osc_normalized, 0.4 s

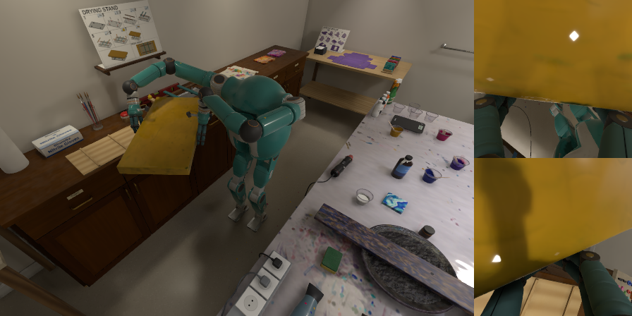R 500 -411 285, 31 42 -85, 79 39 48, 0, tips 0 -5 144, 12 4 147, -12 4 146. L 323 -134 288, 11 -16 -98, -77 -64 2, 112, tips 0 63 147, 12 -65 147, -12 -67 147. Base. Camera 1000 595 1007, -60 -44 -67, -59 81 0

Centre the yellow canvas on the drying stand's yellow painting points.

[0.000, 0.000, 0.000, 0.000, 0.000, 0.000, 1.00, 0.000, 0.000, 0.000, 0.000, 0.000, 0.000, 0.000, 0.000, 0.000, 0.000, 0.000, 0.000, 0.000, 0.000, 0.000, -0.85, 0.000, 0.000, 0.000, 0.000, 0.000, 0.000, 0.000, 0.000, 0.000, -0.245, -0.032, -0.236]
